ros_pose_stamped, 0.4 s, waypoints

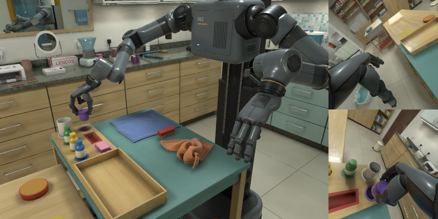R 641 -271 113, 0 0 -100, 74 -67 0, 37, tips 17 17 124, 26 70 125, 6 71 124, -13 42 57. L 459 435 204, 1 -1 -100, -99 -12 0, 96, tips 17 13 122, 29 -106 123, 6 -107 125, -18 -107 121. Base. Camera 969 755 544, -56 -73 -39, -79 61 -2
right_pose: {position: {x: 0.6410, y: -0.2709, z: 0.1127}, orientation: {x: 0.914, y: 0.405, z: 0.002, w: 0.000}}
right_gripper: {position: 0.0375}
right_thumb: {thumb_x: 0.0170, thumb_y: 0.0167, thumb_z: 0.1236}
right_index: {index_x: 0.0257, index_y: 0.0704, index_z: 0.1246}
right_middle: {middle_x: 0.0056, middle_y: 0.0710, middle_z: 0.1244}
right_ring: {ring_x: -0.0135, ring_y: 0.0420, ring_z: 0.0568}
left_pose: {position: {x: 0.4588, y: 0.4355, z: 0.2040}, orientation: {x: 0.749, y: -0.663, z: 0.005, w: 0.002}}
left_gripper: {position: 0.0960}
left_thumb: {thumb_x: 0.0170, thumb_y: 0.0127, thumb_z: 0.1220}
left_index: {index_x: 0.0291, index_y: -0.1060, index_z: 0.1235}
left_middle: {middle_x: 0.0056, middle_y: -0.1069, middle_z: 0.1246}
left_ring: {ring_x: -0.0180, ring_y: -0.1070, ring_z: 0.1210}
base: {forward: 0.0000, left: 0.0000, turn_left: 0.000}

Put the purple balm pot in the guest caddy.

right_pose: {position: {x: 0.6440, y: -0.2769, z: 0.0766}, orientation: {x: 0.929, y: 0.370, z: 0.002, w: 0.001}}
right_gripper: {position: 0.0229}
right_thumb: {thumb_x: 0.0187, thumb_y: 0.0336, thumb_z: 0.1207}
right_index: {index_x: 0.0247, index_y: 0.0628, index_z: 0.1228}
right_middle: {middle_x: 0.0056, middle_y: 0.0625, middle_z: 0.1217}
right_ring: {ring_x: -0.0134, ring_y: 0.0421, ring_z: 0.0567}
left_pose: {position: {x: 0.4588, y: 0.4358, z: 0.2038}, orientation: {x: 0.749, y: -0.663, z: 0.005, w: 0.002}}
